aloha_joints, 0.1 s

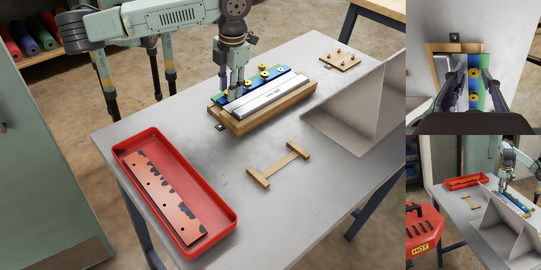R joints 44 115 -72 106 -61 98 -32, 637 122 73, 0 1 -100, -98 -18 0, 36. Torso joints 567. Base. Camera 1213 -238 603, -62 30 -73, 45 89 -1
[0.764, 2.009, -1.256, 1.858, -1.057, 1.714, -0.550, 0.30, 0.567, 0.000, 0.000, 0.000]

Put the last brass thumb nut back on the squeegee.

[0.759, 2.018, -1.248, 1.851, -1.046, 1.721, -0.545, 0.30, 0.567, 0.000, 0.000, 0.000]
